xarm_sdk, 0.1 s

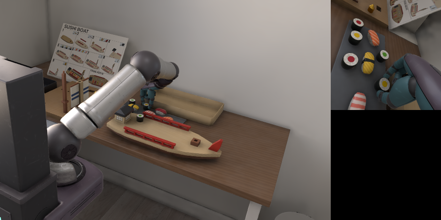R 681 59 31, 0 0 -100, 35 94 0, 14, tips 15 26 125, 15 68 126, 6 43 73, -10 40 65, -21 39 59. Base. Camera -534 -589 721, 81 37 -46, 46 -88 10
arm.set_servo_cartesian([680.7, 59.0, 31.0, 179.8, -0.1, 159.6])
arm.set_gripper_position(127)
arm.move_thumb(14.7, 26.3, 124.7)
arm.move_index(15.2, 68.2, 125.7)
arm.move_middle(6.0, 43.2, 73.5)
arm.move_ring(-9.6, 40.1, 65.5)
arm.move_little(-21.1, 39.3, 59.3)
base.move(0.0, 0.0, 0.0)

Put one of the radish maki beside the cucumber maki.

arm.set_servo_cartesian([680.7, 58.7, 35.1, 179.8, -0.1, 159.6])
arm.set_gripper_position(0)
arm.move_thumb(14.7, 32.3, 123.7)
arm.move_index(15.2, 62.2, 124.7)
arm.move_middle(6.0, 43.2, 70.6)
arm.move_ring(-9.6, 40.1, 62.6)
arm.move_little(-21.1, 39.3, 56.3)
base.move(-0.2, 0.1, 0.0)
